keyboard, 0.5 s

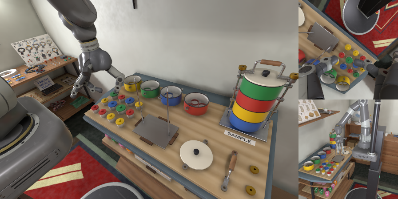R -213 316 479, 0 100 -1, -100 0 2, 44, tips 0 -42 168, 30 125 157, 0 25 160, -30 125 157. Base. Camera 582, -7 62 78, 99 11 0

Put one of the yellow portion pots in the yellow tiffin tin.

> a8 f63 w24 q7 x18 thumb 0 11 -4 middle 0 -3 0
